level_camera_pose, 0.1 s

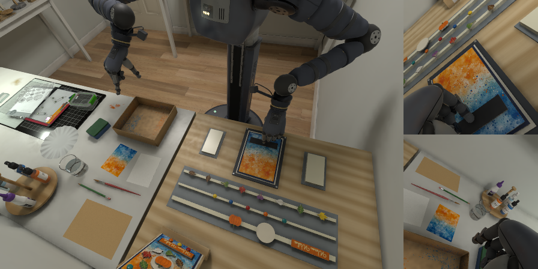R -337 463 566, 0 100 0, -60 0 -80, 65, tips 15 -8 124, 15 99 126, 6 44 74, -10 40 66, -21 39 59. L 194 674 425, 5 99 12, 36 -13 93, 24, tips 15 -19 124, 15 -74 126, 6 -44 74, -10 -40 66, -21 -39 60. Base. Camera 705, -9 83 55, 99 11 0
R416616391500600500440500420065t500500500i500500500m500500500r500500500l500500500 L548669356505599512536487593024t500500500i500500500m500500500r500500500l500500500 B500500500

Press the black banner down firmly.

Rt500501500i500504499r500500499 L548671357505599513536486592024m500500499
